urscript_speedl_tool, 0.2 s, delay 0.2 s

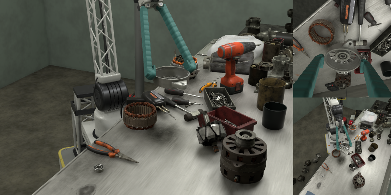R 89 516 1403, 26 78 -57, 91 0 42, 135. Camera 715, 0 41 91, 100 0 0

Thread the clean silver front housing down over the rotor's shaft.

speedl(in_tool([0.090, 0.124, -0.101, -0.40, 0.02, -0.53]), a=5)
rq_move(93)
